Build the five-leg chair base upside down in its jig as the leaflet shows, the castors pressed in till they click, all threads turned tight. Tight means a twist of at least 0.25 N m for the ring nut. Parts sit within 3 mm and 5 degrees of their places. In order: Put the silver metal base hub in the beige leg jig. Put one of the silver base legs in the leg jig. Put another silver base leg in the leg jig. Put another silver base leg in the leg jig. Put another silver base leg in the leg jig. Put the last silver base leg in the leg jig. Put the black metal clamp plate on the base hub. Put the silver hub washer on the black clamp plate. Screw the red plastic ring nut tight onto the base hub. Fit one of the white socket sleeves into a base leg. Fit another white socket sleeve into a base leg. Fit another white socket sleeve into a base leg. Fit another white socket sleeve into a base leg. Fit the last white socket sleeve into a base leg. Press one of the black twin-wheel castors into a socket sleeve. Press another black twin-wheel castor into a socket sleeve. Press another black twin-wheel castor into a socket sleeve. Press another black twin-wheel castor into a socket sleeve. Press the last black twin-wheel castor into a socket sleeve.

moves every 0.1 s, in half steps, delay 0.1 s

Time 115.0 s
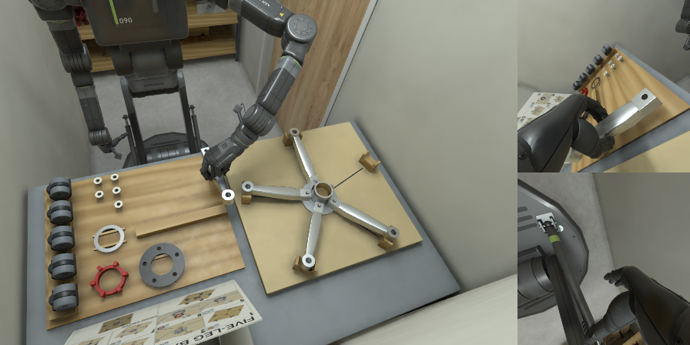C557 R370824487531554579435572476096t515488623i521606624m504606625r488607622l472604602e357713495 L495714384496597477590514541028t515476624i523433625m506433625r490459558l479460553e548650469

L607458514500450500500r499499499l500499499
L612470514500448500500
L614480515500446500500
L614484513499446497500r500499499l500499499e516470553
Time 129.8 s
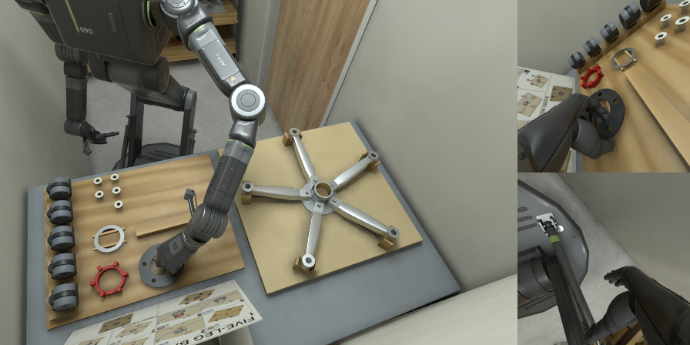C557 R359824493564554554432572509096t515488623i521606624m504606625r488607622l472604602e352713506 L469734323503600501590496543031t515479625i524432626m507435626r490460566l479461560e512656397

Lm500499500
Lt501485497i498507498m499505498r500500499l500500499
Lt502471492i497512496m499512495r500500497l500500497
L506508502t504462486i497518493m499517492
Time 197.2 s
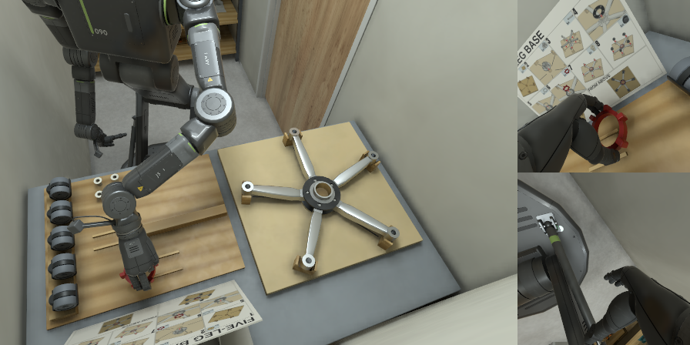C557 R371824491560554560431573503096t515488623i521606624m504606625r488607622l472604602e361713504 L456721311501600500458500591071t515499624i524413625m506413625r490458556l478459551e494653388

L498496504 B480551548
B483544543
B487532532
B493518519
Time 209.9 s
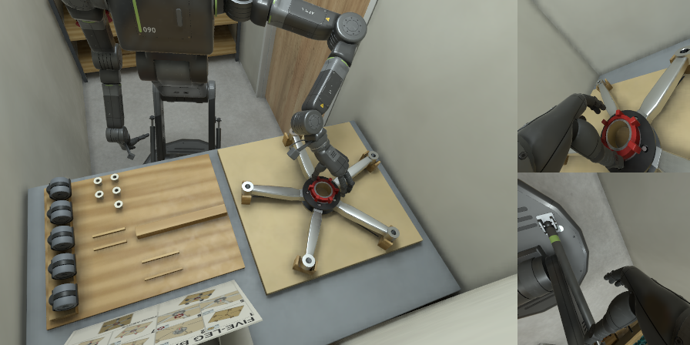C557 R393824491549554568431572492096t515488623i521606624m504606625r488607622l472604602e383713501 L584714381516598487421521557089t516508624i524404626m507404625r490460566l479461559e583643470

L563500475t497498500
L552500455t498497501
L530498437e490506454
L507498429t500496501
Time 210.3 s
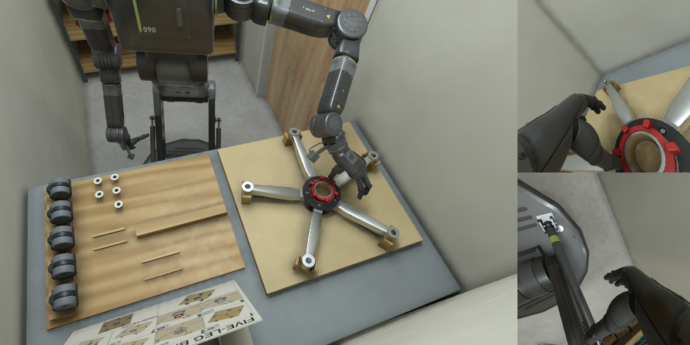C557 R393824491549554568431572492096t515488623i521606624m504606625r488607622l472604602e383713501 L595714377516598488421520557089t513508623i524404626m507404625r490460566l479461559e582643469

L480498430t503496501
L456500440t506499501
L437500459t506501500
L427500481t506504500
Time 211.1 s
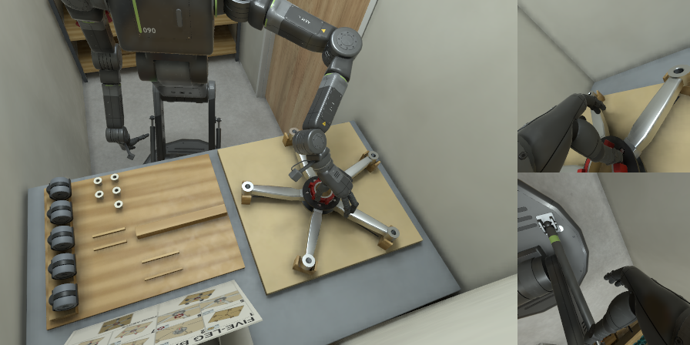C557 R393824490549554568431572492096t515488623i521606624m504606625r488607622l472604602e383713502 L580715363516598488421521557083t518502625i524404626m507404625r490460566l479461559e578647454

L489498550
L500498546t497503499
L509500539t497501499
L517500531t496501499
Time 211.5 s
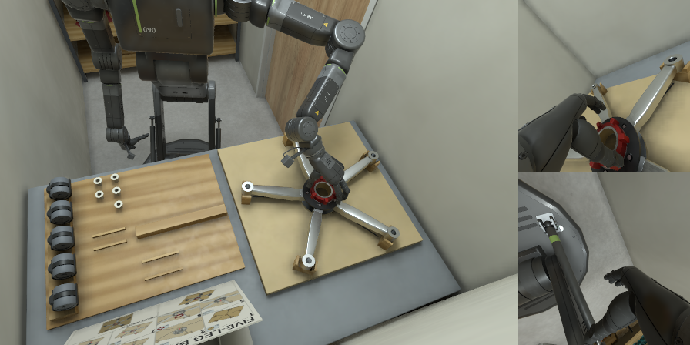C557 R393824491549554568431572492096t515488623i521606624m504606625r488607622l472604602e383713502 L577714375516598487421521557087t518506624i524404626m507404625r490460566l479461559e581644463

L520500524t496501499
L520500520t494501500
L518500514t492500500
L518500510t489499500
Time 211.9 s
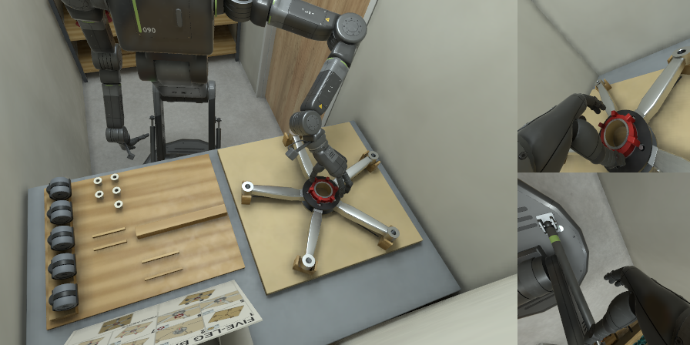C557 R393824491549554568431572492096t515488623i521606624m504606625r488607622l472604602e383713502 L580715379516598487420520557087t522506624i524404626m507404625r490460566l479461559e582643467

L514500508t487498499
Lt484497499
Lt484497499
Lt483496500
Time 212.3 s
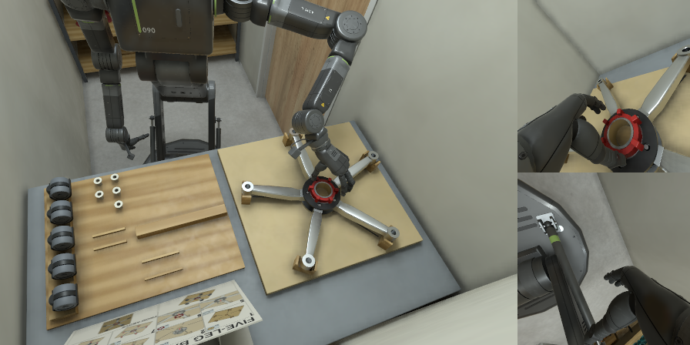C557 R393824490549554568431572492096t515488623i521606624m504606625r488607622l472604602e383713502 L581715380516598487420520557088t522507624i524404626m507404625r490460566l479461559e582643468

Lt482496500
Lt482496499
L513500506t482495499
L518500508t482495499
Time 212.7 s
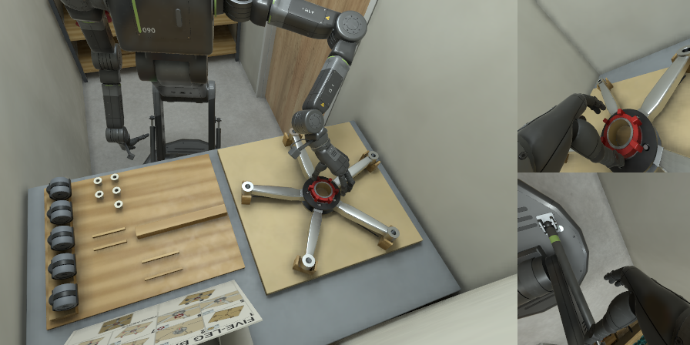C557 R393824490549554568431572492096t515488623i521606624m504606625r488607622l472604602e383713502 L581714380516598487420520556087t519506624i524404626m507404625r490460566l479461559e582643468

L520500509t482495499
L520500509t482494499
L518500508t481492499
hold
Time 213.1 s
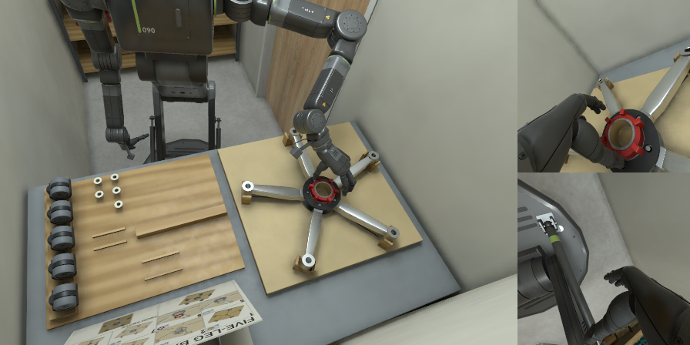C557 R393824490549554568431572492096t515488623i521606624m504606625r488607622l472604602e383713502 L582715380515598487420520556089t518508624i524404626m507404625r490460566l479461559e582643469

Lt480491499
Lt480490499
L513500506t479489498
L500496500t479488498
L487490494t479488498
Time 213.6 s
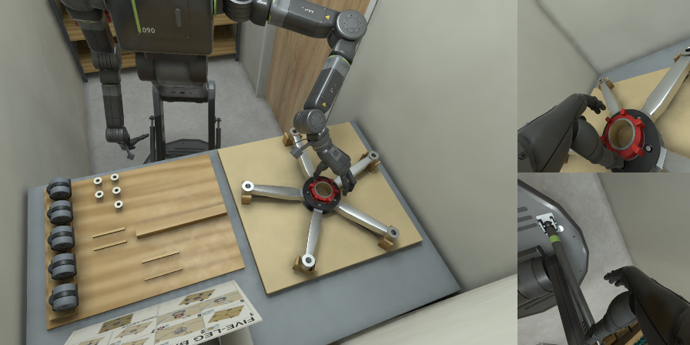C557 R393824490549554568431572492096t515488623i521606624m504606625r488607622l472604602e383713502 L582715380515598487420520556086t516506624i524404626m507404625r490460566l479461559e582643469

L489480495t480489498
L498470499
L506466502t489493499
L501470498t505501501
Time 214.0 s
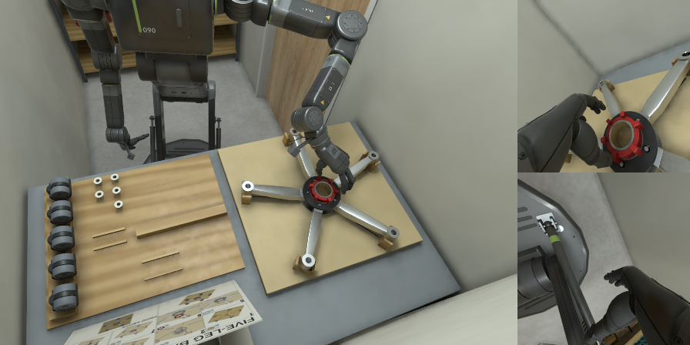C557 R393824490549554568431572492096t515488623i521606624m504606625r488607622l472604602e383713502 L581711380517598488420521556078t498497622i524404626m507404625r490460566l479461559e582643468

L498472495t515506502
L496474494t515506502
L497484497t510504501
hold
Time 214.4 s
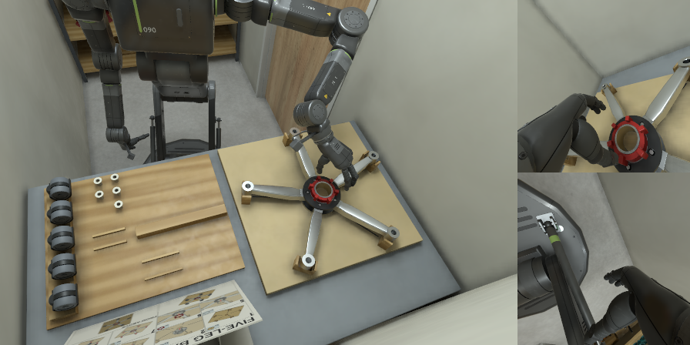C557 R393824491549554568431572492096t515488623i521606624m504606625r488607622l472604602e383713501 L581705380516598488420520557083t512502624i524404626m507404625r490460566l479461559e583641470

L498498499
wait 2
Lt500501500i499498500m499506499
Lt500504500i496495500m498527492
Lt500507499i493492499m499547471
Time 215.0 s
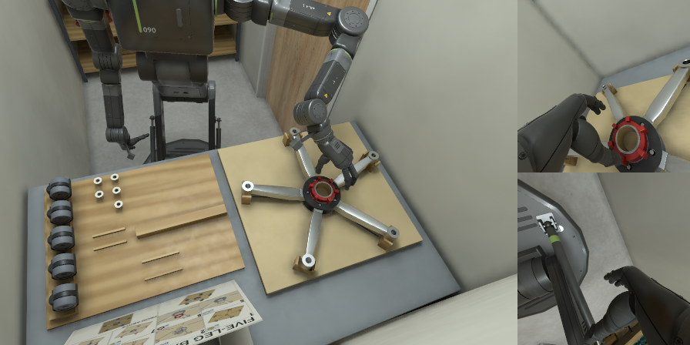C557 R393824491549554568431572492096t515488623i521606624m504606625r488607622l472604602e383713502 L581705380516598488421520557083t515504625i523403626m506409625r490460566l479461559e583641470

Lt500507498i493493498m500541455
hold
Lt500503499
Lm500502493
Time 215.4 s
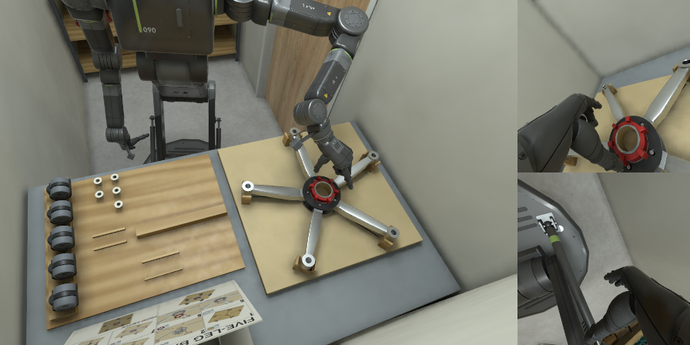C557 R393824491549554568431572492096t515488623i521606624m504606625r488607622l472604602e383713501 L581705380516598488421520557071t515511623i516394624m506456580r490460566l479461559e583641470

Lm501500495
hold
L494498498t500492502i499502501m500500499
L479496498502504501500t500486502i499508502
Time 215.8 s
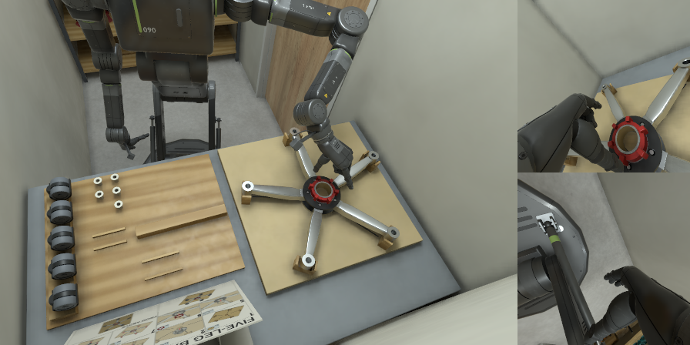C557 R393824491549554568431572492096t515488623i521606624m504606625r488607622l472604602e383713501 L581705380516598488421520557072t515512623i515394624m506456574r490460566l479461559e583641470

L459492495502510501500t500485500i500512502
L433490495502518501500t500488495i500511500
L408490495501524503500t500490489
L393492495503528503500t501489484i500502497e494498473
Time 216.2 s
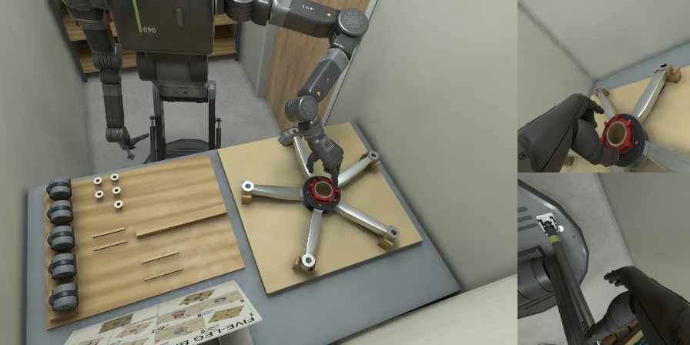C557 R393824491549554568431572492096t515488623i521606624m504606625r488607622l472604602e383713502 L570704379514598487426519565045t515493621i515410627m506457574r490460566l479461559e583641469

L381494494503532503500t501491487i500505489
L377494492504532502500t501494493i501511482
L376498494506532502500i501510485
L376498494505532504500t500498499i500503497
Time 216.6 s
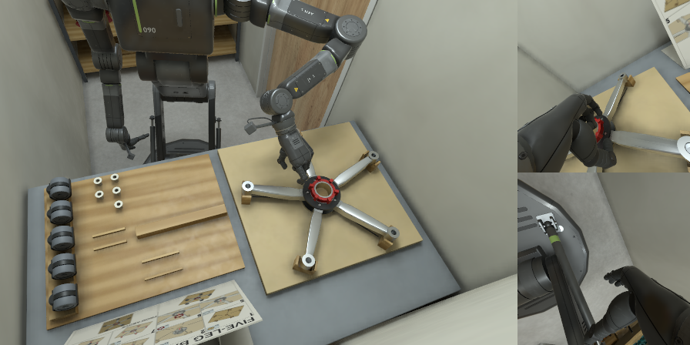C557 R393824491549554568431572492096t515488623i521606624m504606625r488607622l472604602e383713502 L541703378509599487445516582028t517482607i516422609m506457574r490460566l479461559e580643458

L376500494505532504500t500494499m500500499r500500499e474510439
L376502494504532502500t500498500i500500498m501500500r499500500e467510431
L379502493504532502500i501502496m500500501e462514431
L376506494506532502500i501502497m500500501e453516427
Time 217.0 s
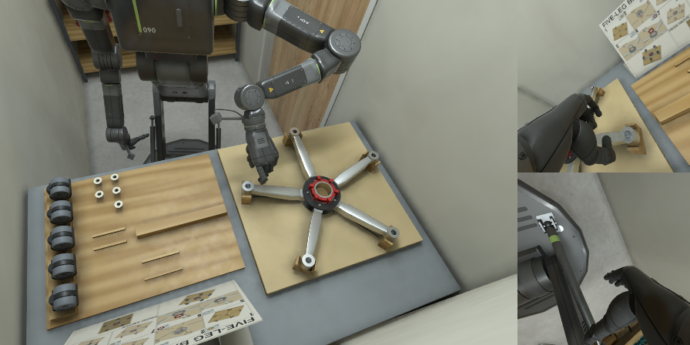C557 R393824491549554568431572492096t515488623i521606624m504606625r488607622l472604602e383713502 L518703377505599488463513592024t516479606i516423609m506457574r490460566l479461559e575645448

L377510492506532502500i501503500e448520429
L377512492504532502500t500498499i501505499m500500499r501500499e442518429
L379514493504532502500t500500499i500502500r501500500e436520433
L378516495504532502500t500497499i500503499e430518435
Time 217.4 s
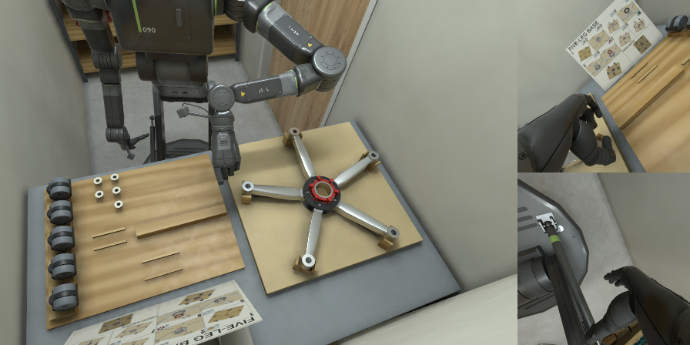C557 R393824490549554568431572492096t515488623i521606624m504606625r488607622l472604602e383713502 L492705376501600490486510598022t517479606i517427607m506457574r490460566l479461559e564649432

L378516495504532502500t500501500i500499500e424516439
L376518494504532500500e421514441
L379518493504532500500t500502501e416514448
L381520494504530500500e415514454
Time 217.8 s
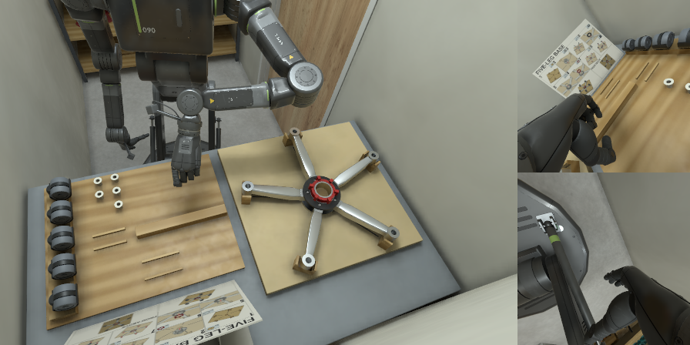C557 R393824491549554568431572492096t515488623i521606624m504606625r488607622l472604602e383713502 L465709375499600494509506599022t517479606i517427607m506457574r490460566l479461559e548652418

L381522494504530500500e413514460
L380522496504532500500e408514466
L382522495504532500500e409512473
L387524494504530502500e411512479
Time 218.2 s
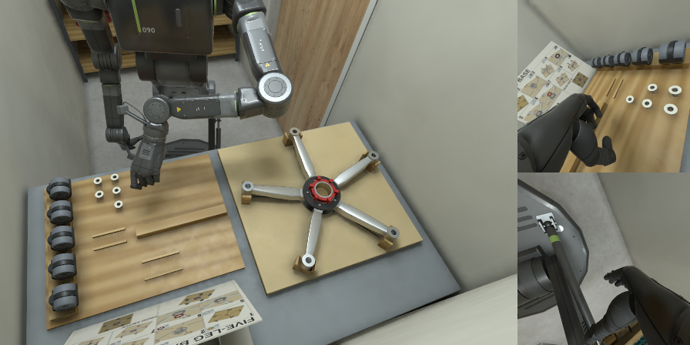C557 R393824491549554568431572492096t515488623i521606624m504606625r488607622l472604602e383712501 L437714373500600498535502594023t516479607i517427607m506457574r490460566l479461559e524656408

L399524495502526501500e417512486
L423520497502520501500e433510493
L445514496500514500500
L475514498500508500500
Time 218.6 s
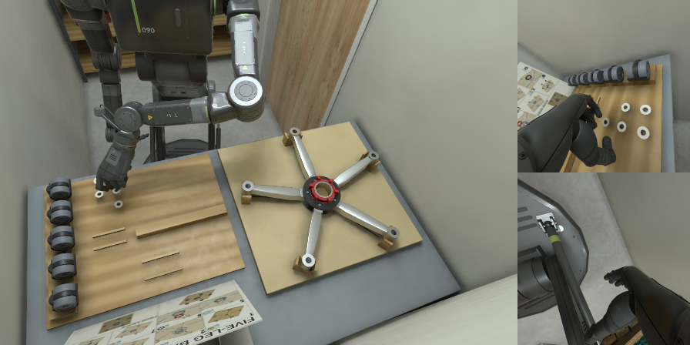C557 R393824491549554568431572492096t515488623i521606624m504606625r488607622l472604602e383713502 L419719373500600500549500587023t516479607i517427607m506457574r490460566l479461559e509658406

L494512499
L503510499
L503506499
hold
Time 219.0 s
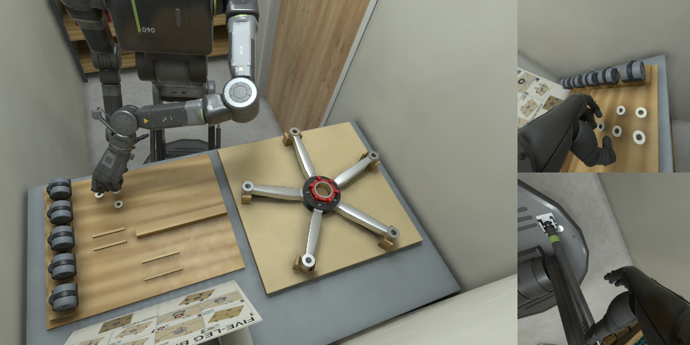C557 R393824490549554568431572492096t515488623i521606624m504606625r488607622l472604602e383713502 L417721373500600500550500586023t516479607i517427607m506457574r490460566l479461559e508659406

L503500499
hold
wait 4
L504500500
hold
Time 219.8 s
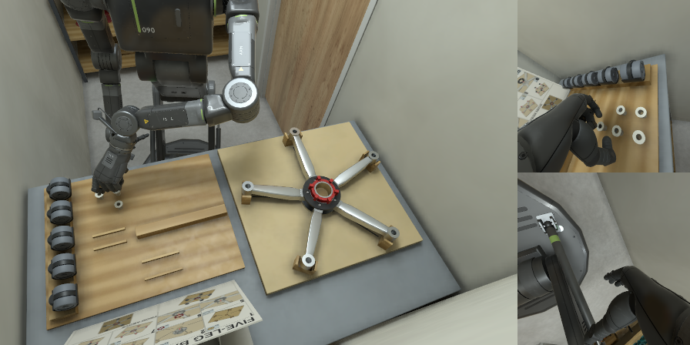C557 R393824490549554568431572492096t515488623i521606624m504606625r488607622l472604602e383713502 L418722373500600500550500586023t516479607i517427607m506457574r490460566l479461559e508659406

hold
L503498499
hold
L501504498
L498516499
L498532499
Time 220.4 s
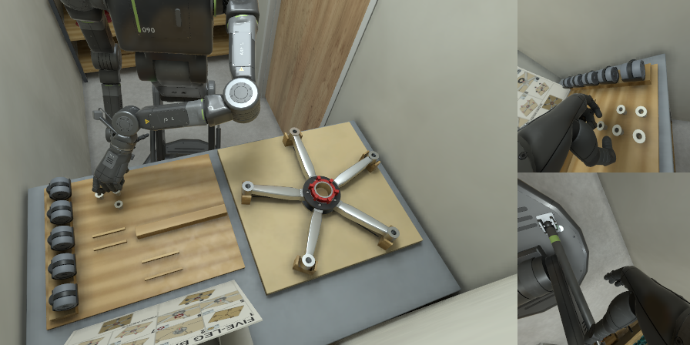C557 R393824490549554568431572492096t515488623i521606624m504606625r488607622l472604602e383713502 L418722373500600500550500586023t516479607i517427607m506457574r490460566l479461559e508660406

L498544499
L500548500
L500546500e491520507
L503538499
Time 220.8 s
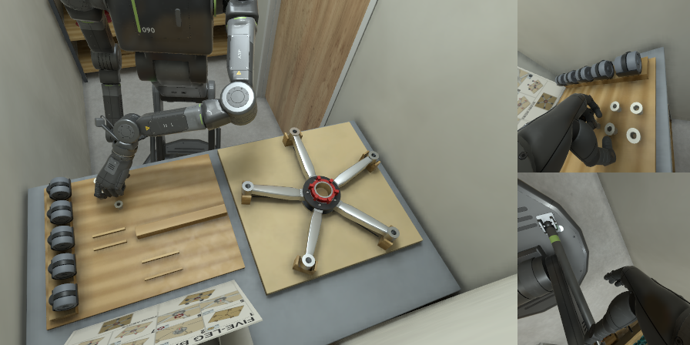C557 R393824490549554568431572492096t515488623i521606624m504606625r488607622l472604602e383713502 L417731373500600500550500586023t516479607i517427607m506457574r490460566l479461559e506665408

L503528499
L502516501
hold
hold
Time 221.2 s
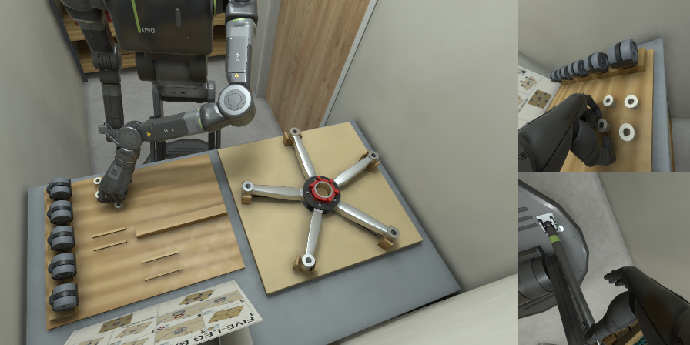C557 R393824490549554568431572492096t515488623i521606624m504606625r488607622l472604602e383713502 L417737373500600500550500586023t516479607i517427607m506457574r490460566l479461559e505668409

hold
Lt501495500i500504501
hold
Li500505500
Lt500498500i501505500
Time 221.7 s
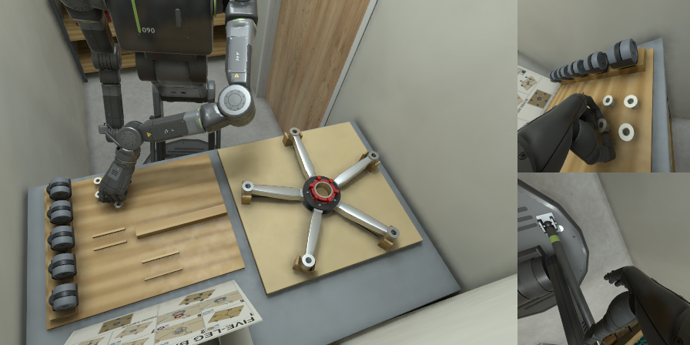C557 R393824490549554568431572492096t515488623i521606624m504606625r488607622l472604602e383713502 L417737373500600500550500586017t517475607i517430608m506457574r490460566l479461559e505668409

Li501505500
Lt500498500i501505500
Lt500497500i500505500
Lt500497500i500505500
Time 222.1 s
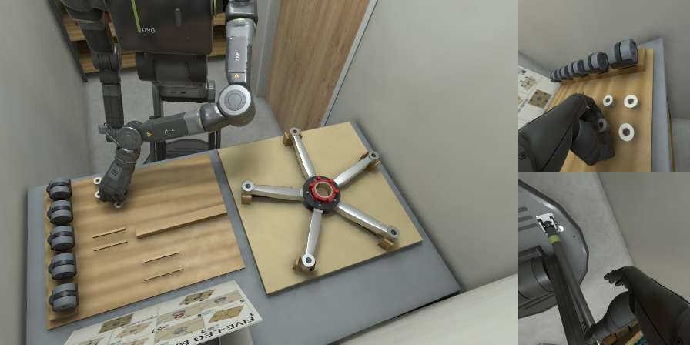C557 R393824490549554568431572492096t515488623i521606624m504606625r488607622l472604602e383713502 L417737373500600500550500586010t517472607i518437608m506457574r490460566l479461559e505668409

Lt500496500i500505500
Lt500496500i500505500m500500501
Lt500496500i500501500
Lt501500498i501502498
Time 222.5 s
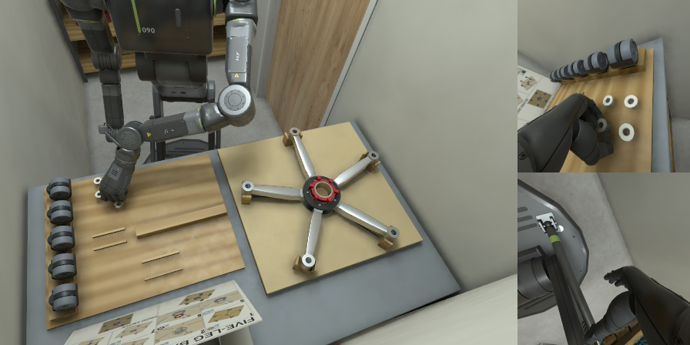C557 R393824490549554568431572492096t515488623i521606624m504606625r488607622l472604602e383713502 L417737373500600500550500586005t517469607i518441609m506457574r490460566l479461559e505668409

L502500501t501497497i501505497m500500498r500499498l500499498
Lt501495497i502508496m500500497r500500497l501500497
L502494501i501507497m500500497l501499497
L502486501t500494497i501509496m500500497r500500497l501499498
